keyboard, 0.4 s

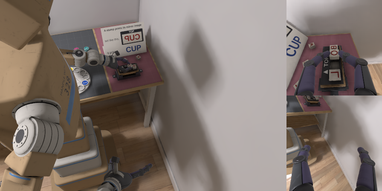R 5 832 244, 37 64 67, 93 -27 -25, 126, tips 0 -74 146, 0 74 147. L -23 1008 878, 82 51 25, 28 1 -96, 19, tips 0 18 145, 0 -17 146. Base. Camera 1090, 5 83 55, 100 -6 0

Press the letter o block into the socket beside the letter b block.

L> f2 x15
